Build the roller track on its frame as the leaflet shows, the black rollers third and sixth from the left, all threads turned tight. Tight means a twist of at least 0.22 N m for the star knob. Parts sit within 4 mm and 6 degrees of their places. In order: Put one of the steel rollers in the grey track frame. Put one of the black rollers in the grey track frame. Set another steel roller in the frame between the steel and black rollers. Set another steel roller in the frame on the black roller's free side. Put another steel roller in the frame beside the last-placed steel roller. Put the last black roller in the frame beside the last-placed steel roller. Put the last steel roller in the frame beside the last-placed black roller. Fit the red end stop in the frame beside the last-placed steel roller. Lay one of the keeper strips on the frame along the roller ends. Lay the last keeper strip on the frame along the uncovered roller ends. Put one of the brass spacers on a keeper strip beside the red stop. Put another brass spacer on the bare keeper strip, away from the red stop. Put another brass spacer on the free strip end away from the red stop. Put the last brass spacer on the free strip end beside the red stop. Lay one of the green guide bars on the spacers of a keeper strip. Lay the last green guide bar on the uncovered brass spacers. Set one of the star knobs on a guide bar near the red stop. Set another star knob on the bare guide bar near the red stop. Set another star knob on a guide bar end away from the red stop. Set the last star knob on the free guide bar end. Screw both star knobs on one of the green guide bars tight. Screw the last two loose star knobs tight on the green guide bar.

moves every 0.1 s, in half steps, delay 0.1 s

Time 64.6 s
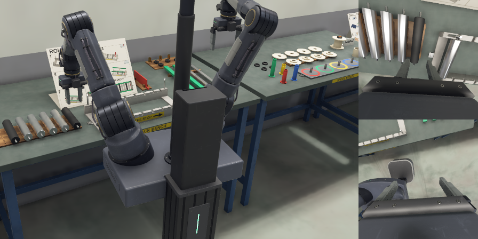C530 R557651670500600500590500543110e575599594 L394718655500600500582500558043e419613597

L407508457500496500500
L407514457
L407518457
L411522459500502500500
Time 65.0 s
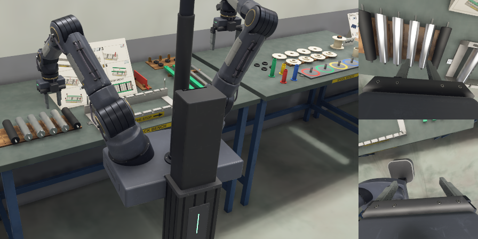C530 R557651670500600500590500543110e575599594 L373721646500600500580500560043e410616593

L413526459500504500500
L411532459500506502500
L417536462500508502500
L433532470500508502500
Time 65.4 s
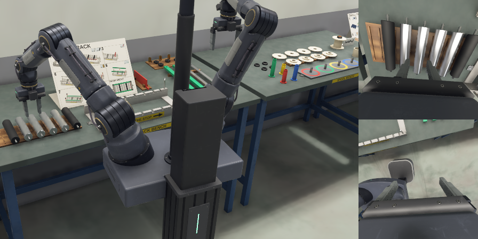C530 R557651670500600500590500543110e575599594 L351728637500600500583500556043e398626592

L451522479500506500500
L476510489
hold
L502498498
